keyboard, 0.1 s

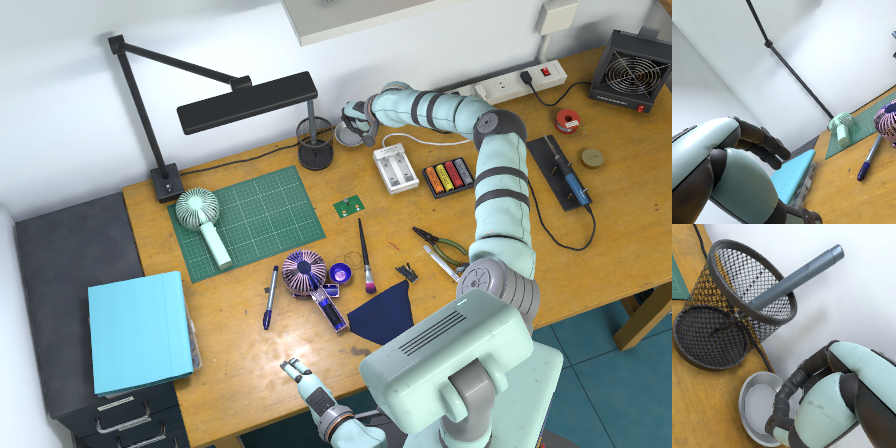R 45 1412 1009, 0 100 0, -71 0 70, 0, tips 15 35 89, 16 43 92, 5 37 53. L -57 1322 410, -32 81 49, 60 58 -55, 53, tips 13 -6 105, 17 -72 105, 3 -72 105. Camera 1460, 0 88 48, 100 0 0

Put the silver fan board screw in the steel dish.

R> a1 f3 w2 L> x1
